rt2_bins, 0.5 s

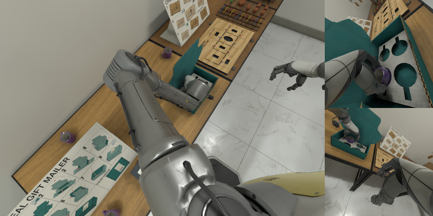R 488 -301 933, 0 0 -100, 87 49 0, 66, tips 12 10 134, 25 92 136, 6 92 136, -11 43 71. L 605 113 782, 9 29 -95, -96 28 0, 49, tips 13 -18 134, 26 -83 136, 7 -83 135, -11 -47 60. Base. Camera 171 275 1548, 41 -2 -91, -14 -99 -4

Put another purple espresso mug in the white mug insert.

0 128 128 128 128 128 128 92 128 128 128 128 128 128 128 128 128 128 128 128 128 128 128 128 128 128 108 127 136 128 128 121 128 128 122 128 128 129 130 128 128 128
